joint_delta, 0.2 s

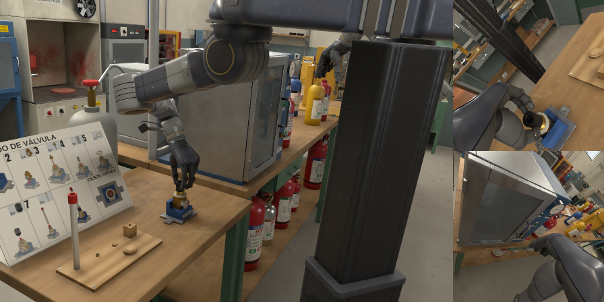R joints 62 78 -51 102 65 -98 25, 499 -321 453, 0 0 -100, 100 0 0, 96, tips 15 -12 123, 21 106 124, 4 106 125, -13 107 122, -28 104 102. L joints 33 66 -98 53 100 -97 -138, 442 212 117, 0 0 -100, 94 33 0, 31, tips 16 -23 124, 24 -70 125, 6 -69 125, -10 -42 57, -22 -41 52. Torso joints 802. Base. Camera -598 495 596, 88 -36 -32, -36 -93 8

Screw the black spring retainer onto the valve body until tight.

R500501501500501499500500 L599471530558524582700506t500504500i499498500m500496500r500502507l501502506 T499 B500500500
